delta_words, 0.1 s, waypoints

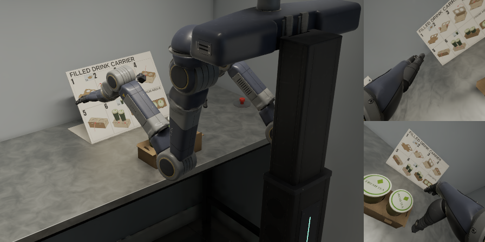R 42 666 1628, -12 98 13, -65 -18 74, 96, tips 15 -12 123, 21 102 126, 4 106 125, -13 106 122, -28 104 102. L -272 670 1468, -12 98 13, 65 18 -74, 28, tips 56 -104 74, 27 -143 97, 4 -150 106, -17 -145 97, -40 -123 86. Base. Camera 1727, 0 42 91, 100 1 0

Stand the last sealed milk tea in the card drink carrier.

R right 16 up 7 away 6 tipaway 0t500500500i500504498m500500500r500500500l500500500 L right 0 tipaway 0 close 1t500500500i500500500m500497496l500500499 B500500500
